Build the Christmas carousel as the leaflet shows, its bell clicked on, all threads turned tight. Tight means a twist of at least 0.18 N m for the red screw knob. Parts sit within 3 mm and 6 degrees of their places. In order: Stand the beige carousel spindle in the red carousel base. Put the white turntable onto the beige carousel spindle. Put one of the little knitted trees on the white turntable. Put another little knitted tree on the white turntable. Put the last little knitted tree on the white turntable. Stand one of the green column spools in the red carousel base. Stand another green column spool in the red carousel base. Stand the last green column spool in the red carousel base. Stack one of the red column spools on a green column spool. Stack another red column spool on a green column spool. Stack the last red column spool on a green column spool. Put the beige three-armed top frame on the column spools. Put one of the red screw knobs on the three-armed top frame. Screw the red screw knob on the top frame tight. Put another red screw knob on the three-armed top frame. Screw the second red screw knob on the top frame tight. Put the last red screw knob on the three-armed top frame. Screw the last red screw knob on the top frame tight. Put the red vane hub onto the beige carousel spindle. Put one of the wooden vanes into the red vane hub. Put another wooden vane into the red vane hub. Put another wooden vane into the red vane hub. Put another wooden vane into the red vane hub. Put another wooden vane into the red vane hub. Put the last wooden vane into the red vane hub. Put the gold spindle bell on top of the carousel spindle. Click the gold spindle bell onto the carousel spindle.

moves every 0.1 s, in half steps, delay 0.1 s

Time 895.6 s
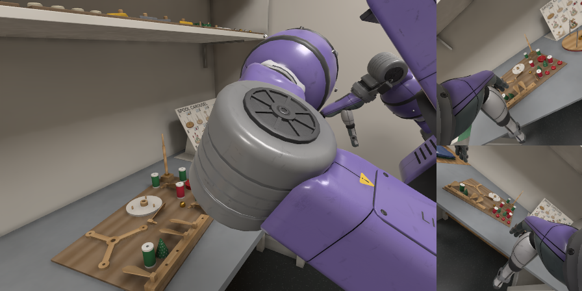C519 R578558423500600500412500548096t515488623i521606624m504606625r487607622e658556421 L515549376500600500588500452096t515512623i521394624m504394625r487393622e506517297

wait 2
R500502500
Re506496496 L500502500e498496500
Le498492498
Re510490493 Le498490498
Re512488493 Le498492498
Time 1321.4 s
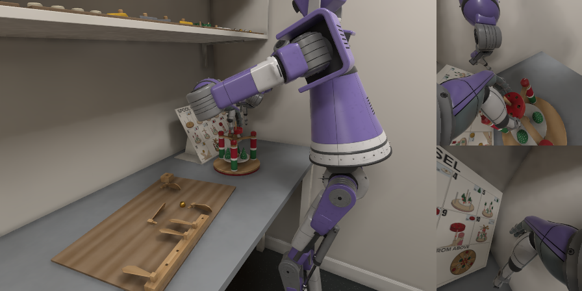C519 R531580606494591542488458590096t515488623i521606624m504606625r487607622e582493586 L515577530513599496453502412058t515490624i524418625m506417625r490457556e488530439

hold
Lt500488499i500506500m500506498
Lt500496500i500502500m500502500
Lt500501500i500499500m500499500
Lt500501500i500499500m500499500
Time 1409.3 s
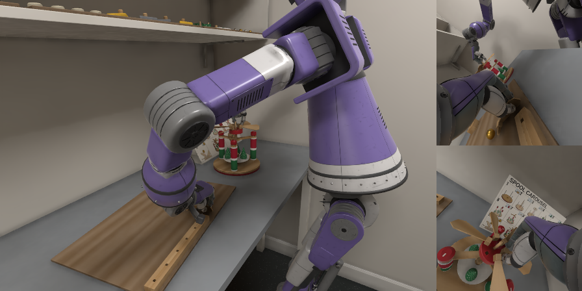C519 R519571536503600501425501567008t515530624i515563625m507543569r490540565e605515551 L484615431501588548448541426000t515460624i524446625m507449626r490459563e482521353

R500498500m500500502r500500501 L500498500m499507497
R500480500m500500502 L500486500r500500497
R498460500m500500502 L500470500
R490452493498490502500m500500502e498476504 L500464500
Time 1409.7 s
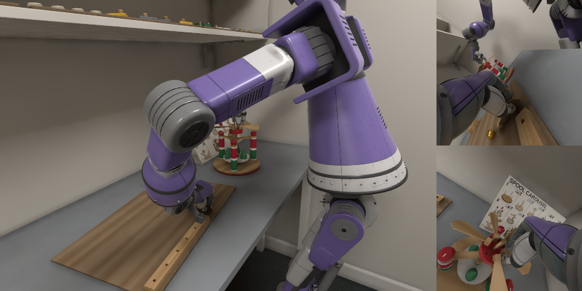C519 R519568536502600501425501567008t515530624i515563625m506543572r490540566e605514551 L484612431501588548448541426000t516461624i523446625m507449626r490459560e482519352

R479454485496480504500m500500502 L500464502502500500500r500499498
R469458478494474504500m500501502 L499458508506500494500
R458462471492466506500 L497450516509500487500
R454468469492464506500 L496444528515500481500r500499498
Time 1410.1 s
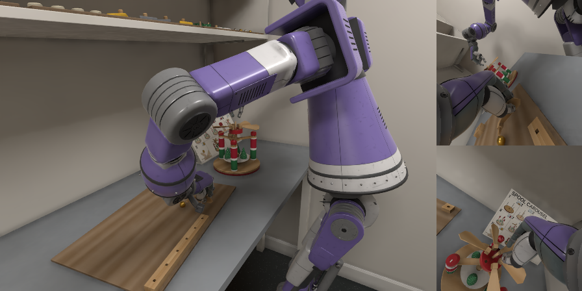C519 R513558532499600498416501554008t515530624i515563625m506543574r490540566e603510552 L484603432503586551449545427000t516461624i524446625m507449626r490458557e483515349

R456476471492464506500 L494442538520500475500
R458480471493464508500 L493444545522500473500
R460484472493464508500 L495452544522500473500
R460486472492464506500 L495456542524498472500e486514531
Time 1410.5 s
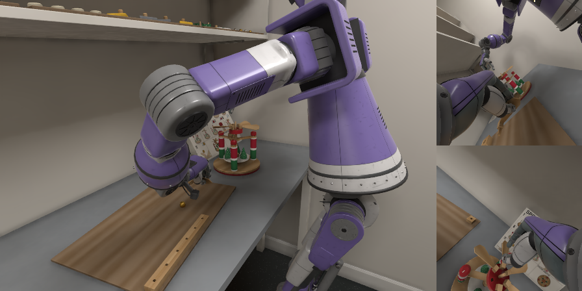C519 R504553525496600492404498528008t515530624i515563625m506544574r490540566e598510552 L483591441518576562459564435000t516461624i524446625m507449626r490458556e481516353

R462488474492464506500 L495460540524498472500
R460488472493464508500 L495462540522500473500
R460492472493464508500 L497468540522500473500
R460492472492464506500 L497466540522498473500
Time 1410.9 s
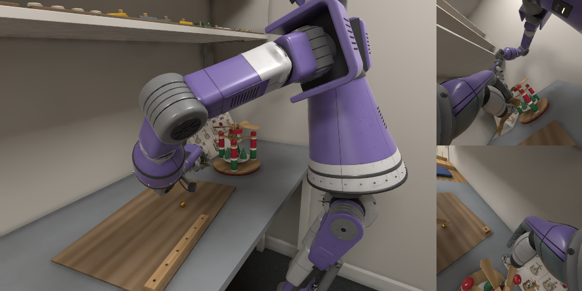C519 R495551518494599485400494501008t515530624i515563625m506544574r490540566e591511552 L482581450532559574475581447000t516461624i524446625m507449626r490458556e478521360

R460494472492464506500 L497468540522498473500
R458496471493464508500 L497470540522500475500
R454498469492464506500e447508489 L497468542522500473500
R450502467492466506500 L497468544522498473500
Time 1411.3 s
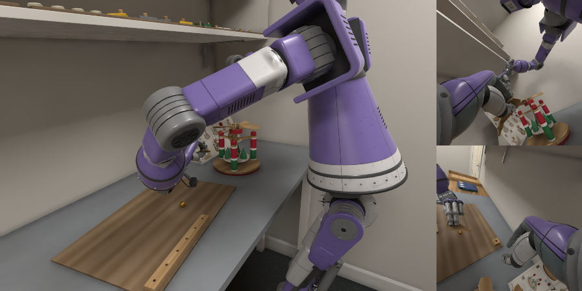C519 R486549511494597478404488474008t515530624i515563625m506544574r490540566e581513550 L482573460542537583493592462000t516461624i524446625m507449626r490458556e477527368

R448508465495466508500 L497470546522498473500
R456524469494470506500 L497468550522500473500
R466532476496476504500 L497468554524500472500
R481524487498486504500 L500468562522498473500e504532560
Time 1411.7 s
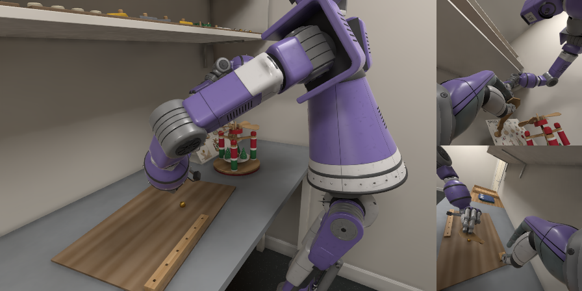C519 R476553504496596472414483453008t515530624i515563625m506544574r490540566e568518545 L481565470547513587513597479000t516461624i524446625m507449626r490458556e478535378

L498470566520498475500
L500488560517498481500
L501508546513498485500
L500508526507500492500
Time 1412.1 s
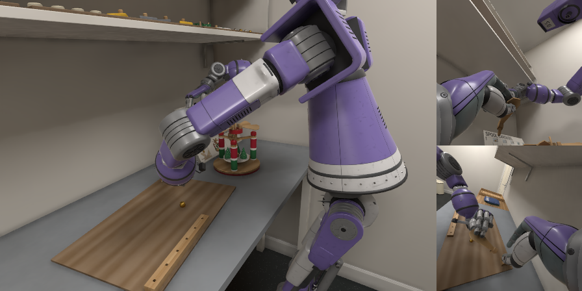C519 R474554503496596471416481449008t515530624i515563625m506544574r490540566e567519544 L481560484547492588530595493000t516461624i524446625m507449626r490458556e480542392

hold
hold
hold
R500514500490504495500t500498500i500502500
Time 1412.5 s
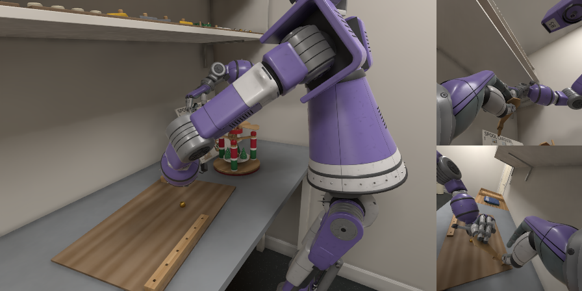C519 R474554503496596471416481449008t515530624i515563625m506544574r490540566e567519544 L481561486547489588532595495000t516461624i524446625m507449626r490458556e481543393

R500528498481506489500
R500536494481506487500 Lt500489497r500499500
R499534492485506491500
R499532490492502495500
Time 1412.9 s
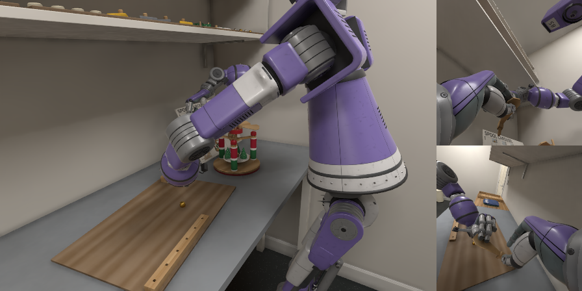C519 R474560502502592460413482455011t515529624i515565625m506544574r490540566e567524542 L481561486547489588532595495000t515461624i524446625m507449626r490457555e481543393

R501526490
R502516494
R500506498
hold
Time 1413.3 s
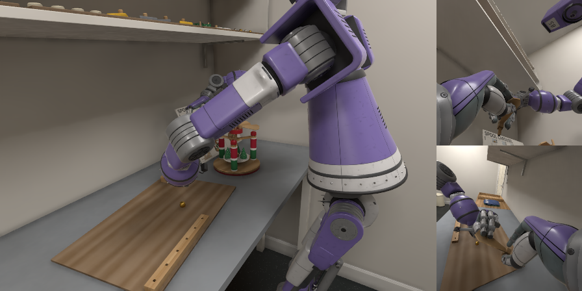C519 R475565500503591458412482456011t515528624i515565625m506544574r490540566e566526541 L481561486547489588532595495000t515461625i524446625m507449626r490457556e481543393

R500500500
Rt500502500i500498500
Rt500504500i500496500
hold
Rt500504500i500496500
Rt500503500i501496500
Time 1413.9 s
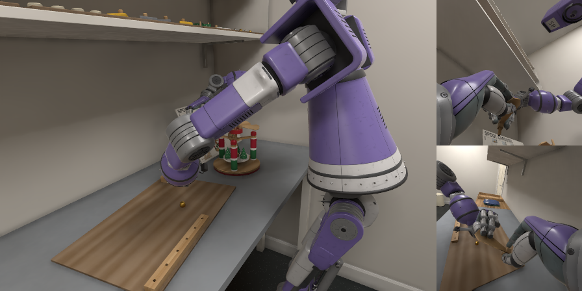C519 R475565500503591458412482456006t515532624i515561625m506544574r490540566e566526541 L481561486547489588532595495000t515461625i524446625m507449626r490457556e481543393

Rt500503500i501496500
Rt500503500i501496500
Rt500501499i500498499
Rt500505498i500494498m500500498r500501499
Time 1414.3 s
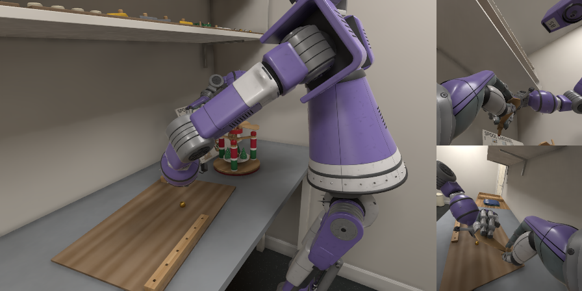C519 R475565500503591458412482456002t515534624i516558626m506544574r490540566e566526541 L481561486547489588532595495000t515461625i524446625m507449626r490457556e481543393

Rt501510497i501490496m500500497r500500497
Rt501511497m500500497
Rm500500497r500500497
Rm500500497r500500497
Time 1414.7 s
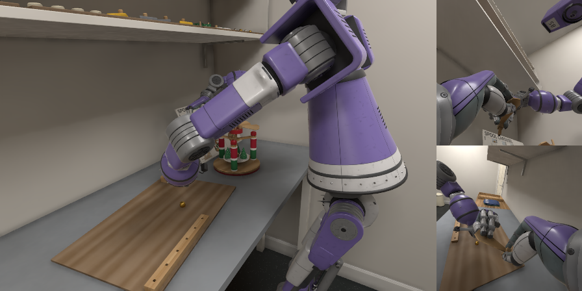C519 R475565500503591458412482456001t515535624i516557625m506544570r490540562e566526541 L481561486547489588532595495000t515461625i524446625m507449626r490457556e481543393

Rm500500497
Rm500500497r500500497
hold
Rm500500497r500501497
Lt500492497i499504498m499505497
Rm500500497r500501498 Lt500497499i500501499m500502499
Lt500501500i500499500m500499500
Rm500501497r500501499 Lt500501500i500499500m500499500
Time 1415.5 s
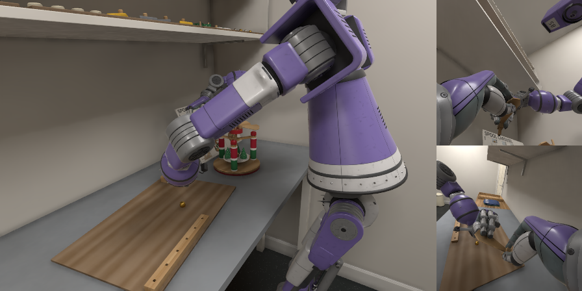C519 R475565500503591458412482456001t515535624i516557625m507544564r490542557e566526541 L481561486547489588532595495001t516462625i524445625m507448626r490457556e481543393

Lt500502500i500498500m500498500
Lt500502500i500497500m500498500
Lt500505500i500494501m500493500r500501502
Lt500505500i500495500m500491499r500501505
Lr500501505
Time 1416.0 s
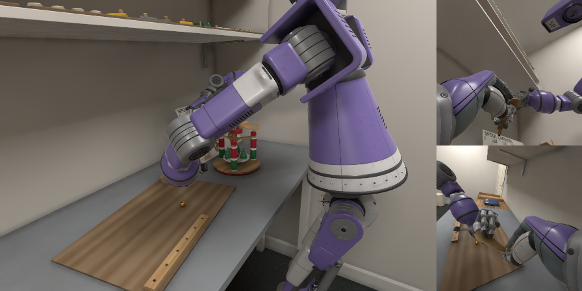C519 R475565500503591458412482456001t515535624i516557625m507545562r490542556e566526541 L481561486547489588532595495009t515466625i524440626m507443626r490457557e481543393

Lm500497500r500501505
Lr500501505
Lr500501504
L498500498r500501503
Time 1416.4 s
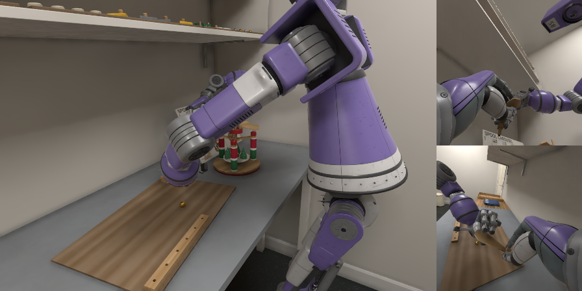C519 R475565500503591458412482456001t515535624i516557625m507545562r490542556e566526541 L481561486547489588532595495015t515468625i524438625m507438626r490459564e481543393

L491502485m499500499
L482504467
L477506459
L479506461
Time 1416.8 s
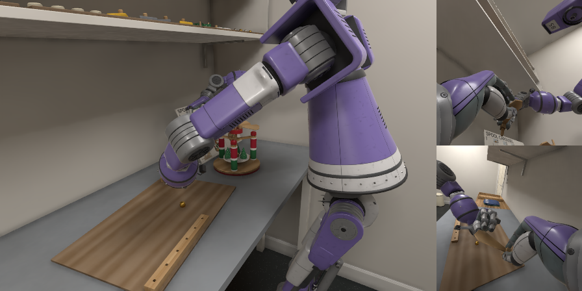C519 R475565500503591458412482456001t515535624i516557625m507545562r490542556e566526541 L478561481547489588532595495015t515468625i524438625m506438625r490460566e480542389

L489504479
hold
L500500500
hold
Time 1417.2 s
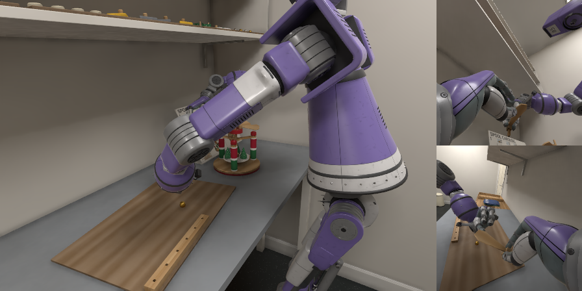C519 R475565500503591458412482456001t515535624i516557625m507545562r490542556e566526541 L476562477547489588532595495015t515468625i524438625m506438625r490460566e480542388

R502496500 L500498498498498500500t500503499i500497500m500497500
R510480505502502500500 L495494484488496503500t500508499i500492500m500492500
R525464514508504499500e528470524 L488494469478496505500t500508500i500492500e480458443
R550462525514506499500e552460533 L485506459472494506500e484452437
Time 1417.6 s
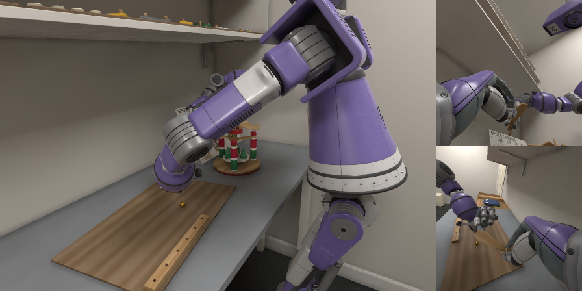C519 R476562501502591460412483456001t515535624i516557625m507545562r490542556e569523544 L475561475545495589531595490025t515473624i524433625m506433625r490460566e478538381

R572470535518508499500e572462535 L487522459466492506500
R583478545524510498500e586462533 L488526463464492508500
R587492547526512496500e588466524 L490528469466492508500
R589500546526512496500e591468516 L490526471466492508500
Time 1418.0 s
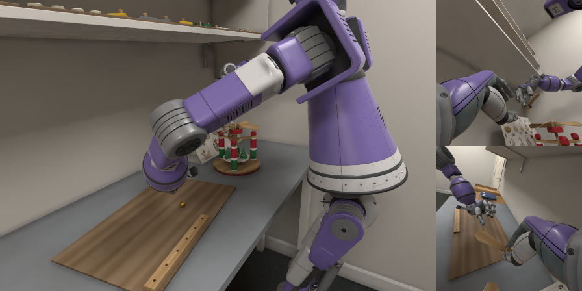C519 R492556510500597475409490461001t515535624i516557625m507545562r490542556e588515551 L472567466539520590527591468032t515477624i524430625m506430625r490460566e477529369

R587510545526510496500 L492526472466492508500
R583522543524510496500 L492526476464492508500
R575530539522508497500 L491526479464492508500
R556538530516506497500 L491524479464492508500
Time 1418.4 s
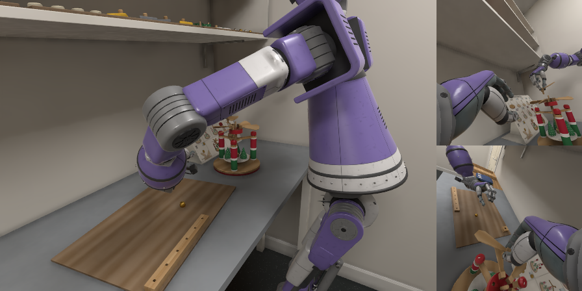C519 R511560521501600493405498468001t515535624i516557625m507545562r490542556e606510552 L470574461532545583525581447032t515477624i524430625m506430625r490460566e479521360

R535542518510504497500 L493524478464490508500
R514526507 L493526480466492508500
R502508502502500500500 L493526480466492508500
L493524482466492508500
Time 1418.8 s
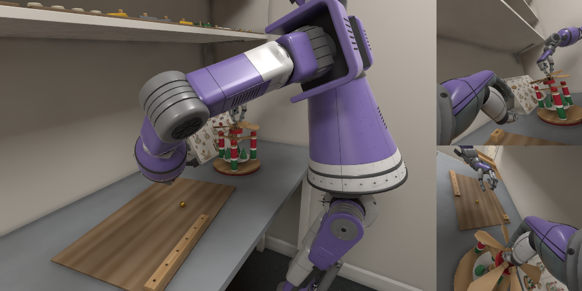C519 R517566524501600500405501470001t515535624i516557625m507545562r490542556e611511551 L468580455524567571525566429032t515477624i524430625m506430625r490460566e480516354

R500500500 L493526482464492508500
L495528484464492508500
L493530484464490508500
L493530482464490508500
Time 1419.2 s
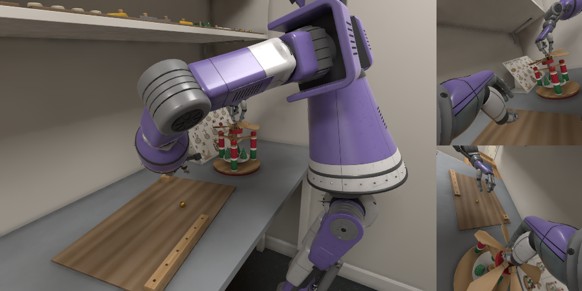C519 R517566524501600500405501470001t515535624i516557625m507545562r490542556e611511551 L466587451515584551527546416032t515477624i524430625m506430625r490460566e481512351

L493532482464492508500
L493534482466492508500
L493538484466492506500
L495542484464492506500
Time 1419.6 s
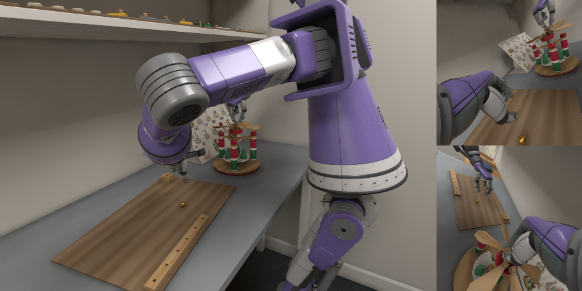C519 R517566524501600500405501470001t515535624i516557625m507545562r490542556e611511551 L465595446507596528531525408032t515477624i524430625m506430625r490460566e480511353

L493546484466492508500
L493550486468492508500
L495548488474494508500
L498530494484496505500
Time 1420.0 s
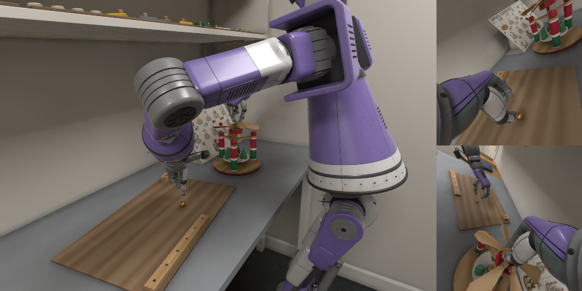C519 R517566524501600500405501470001t515535624i516557625m507545562r490542556e611511551 L463606442501600504536504407032t515477624i524430625m506430625r490460566e477514358

hold
hold
hold
R500502502502500502500
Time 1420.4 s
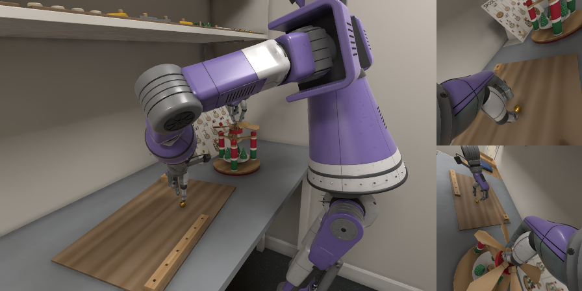C519 R517566524501600500405501470001t515535624i516557625m507545562r490542556e611511551 L463608441500600500537500407032t515477624i524430625m506430625r490460566e477515359

R500506504
R500508502500500502500
R500508500
R500508500
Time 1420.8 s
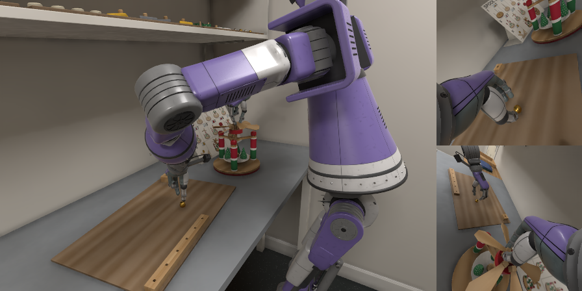C519 R517567525500600501405500470001t515535624i516557625m507545562r490542556e611511551 L463608441500600500537500407032t515477624i524430625m506430625r490460566e477515359

R500508500
hold
hold
hold
R500506500502498500500
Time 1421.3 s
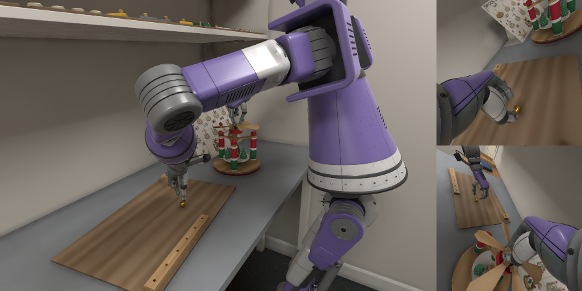C519 R517569525500600501405500470001t515535624i516557625m507545562r490542556e611512551 L463608441500600500537500407032t515477624i524430625m506430625r490460566e477515359

R502510500
R502514500500498500500
R500514500500496500500
R500508500
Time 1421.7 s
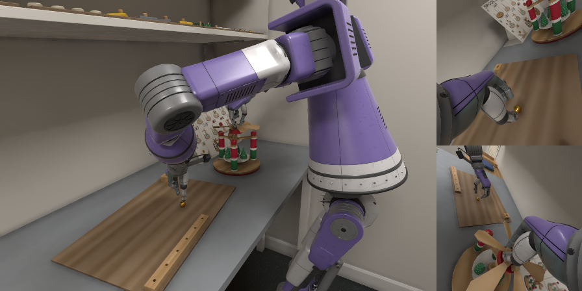C519 R517571525500600502405501468001t515535624i516557625m507545562r490542556e611512551 L463608441500600500537500407032t515477624i524430625m506430625r490460566e477515359

hold
hold
L500518502
L498536502500502500500
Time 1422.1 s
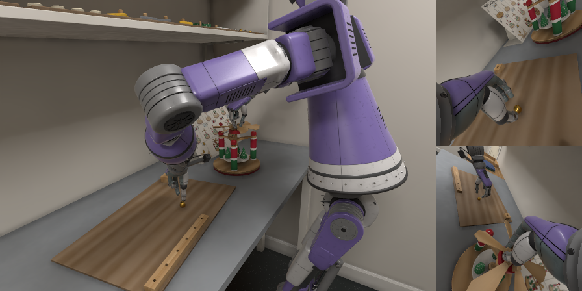C519 R517571525500600502405501467001t515535624i516557625m507545562r490542556e611513551 L463610441500600500537500407032t515477624i524430625m506430625r490460566e477516360

L498540500
L500538500
R500500500 L500522500
hold
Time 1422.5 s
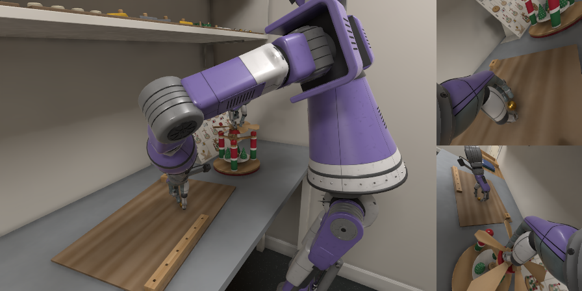C519 R517572525500600502405501467001t515535624i516557625m507545562r490542556e611513551 L463617441500600500536500407032t515477624i524430625m506430625r490460566e477521362

hold
Rt500508498i501493498r500501499 Lt500496500i500502500m500502500
Rt500503499i500498499r500501500 Lt500494500i500504500m500504500
Rt500499500i500501500r500499500 Li500504500
Rt500498500i500501500r500499501 Lt500495500i500504500m500504500
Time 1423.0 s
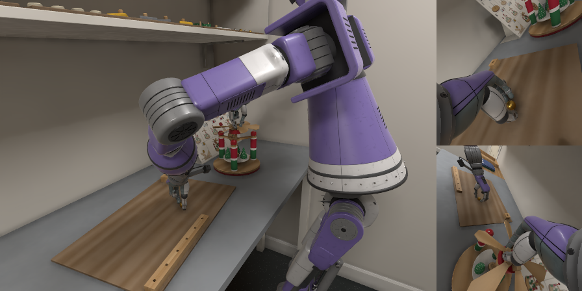C519 R517572525500600502405501467002t515535624i516558625m507545562r490543556e611513551 L463617441500600500536500407025t515472624i524433625m506433625r490460566e477521362

Rt500498500i500501500 Lt500496500i500504500m500504500
Ri500501500 Lt500496500i500504500m500504500
Ri500501500 Lt499496500i500504500m500504500
Lt499498500i500504500m500504500
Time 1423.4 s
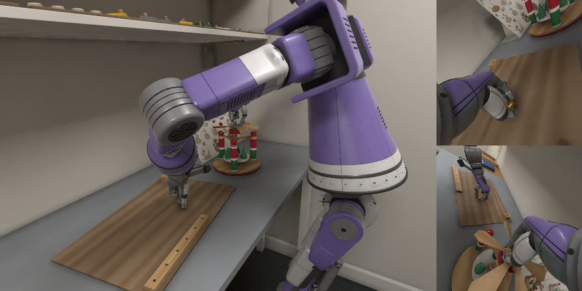C519 R517572525500600502405501467005t515533624i516559625m507545562r490542557e611513551 L463617441500600500536500407016t516468625i524437625m506437625r490460566e477521362

Rt500499500i499501500m500500501 Lt500498499i500501500m501500500
Lt501491497i499503499m500503498r500500499
Ri500501500 Lt502483494i499506498m500506497r500500497
Lt502480493i498509497m499509496
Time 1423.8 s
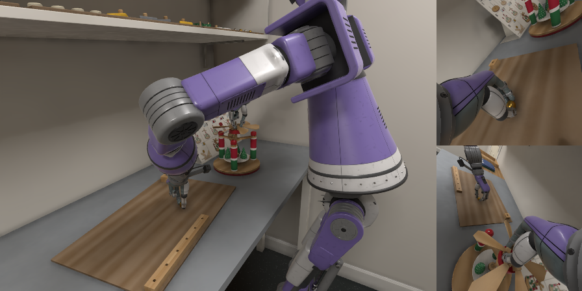C519 R517572525500600502405501467006t515532624i516560625m507545563r490542557e611513551 L463617441500600500536500407014t515467624i524438625m506438625r490460565e477521362

Lr500500497
Lm500509496r500500497
R500498500 L500498500i499510497
R500488500 L500488500r500500497
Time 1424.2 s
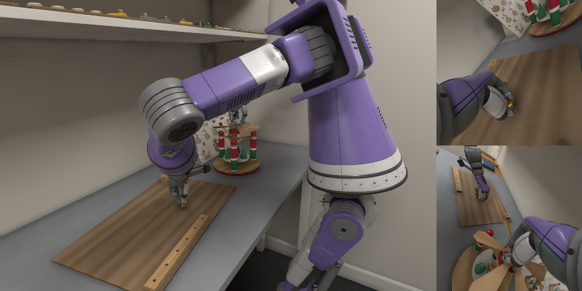C519 R517572525500600502405501467006t515532624i516561625m507545563r490542557e611513551 L463617441500600500536500407012t515465624i523438625m506439625r490460561e477520362

R500474500 L500478500
R500470500i499501500m500500502r500499503 L500474500i498509497r500499497
R498472504m500498506r500499505 L500470502
R493482520m500499504r500498506 L507462510
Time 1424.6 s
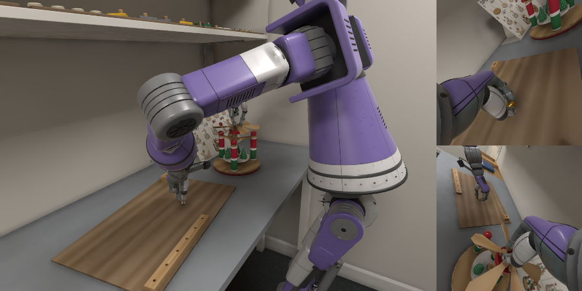C519 R517566525500600502405500467007t515532624i515561625m507545564r490541558e611511551 L463612441500600500536500407012t515466624i524439625m507439625r490459558e477517360

R488494539t500499500i500501500m499499506r500499506 L513456521r500499499
R481500555m499500505 L523446541
R478500564m500500505 L532438556
R476498566r500500501 L540438566
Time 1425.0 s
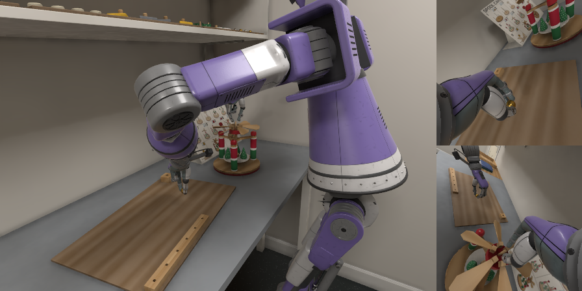C519 R514565534500600502405501467007t515531624i515563625m506543572r490540565e609511551 L466601448500600500536500407012t515466624i524439625m507439625r490458556e475513362

R478498564m500500502e478496503 L543440569
R482500557 L543440571
R487496547 L543444571500502498500e478484562
R506482532500504500500 L545446573e479484572
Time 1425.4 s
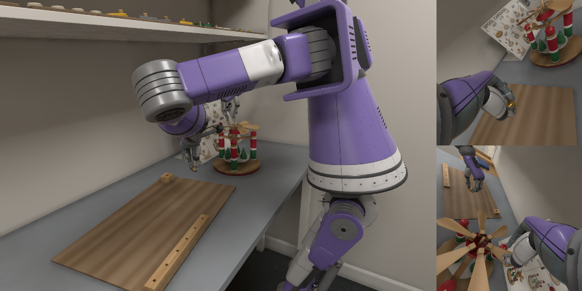C519 R510564548500600501405501467007t515531624i515563625m506543574r490540566e604511552 L475588463500600500536500407012t515466624i524439625m507439625r490458556e471511373

R529462520500512500500 L545446575e483486575
R560456522500520500500 L549446577e487486581
R582464531500526500500 L549448575e491484585
R594474536498532500500 L547450577e496482588
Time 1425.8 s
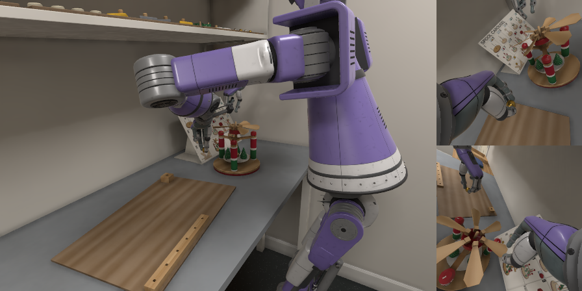C519 R518557553500600501403500478007t515531624i515563625m506543574r490540566e617506550 L485576480501600500535500406012t515466624i524439625m507439625r490458556e468508391

R596480536498534500500 L547452577500502500500
R596486536498536500500 L547454577
R594492536500536500500 L547458577
R594496536500536500500 L547460579e522478591
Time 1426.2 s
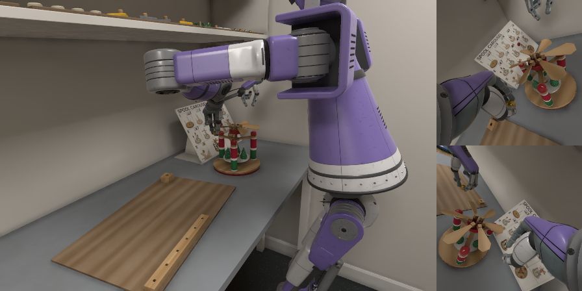C519 R540553562500600500400500505007t515531624i515563625m506543574r490540566e637499542 L496566497501600500534499406012t515466624i524439625m507439625r490458556e469504410

R599502538498536498500 L549462581
R596512536498534500500 L549468581500502502500
R590522532500528500500e551480453 L549474583
R570530528500522500500 L549484583
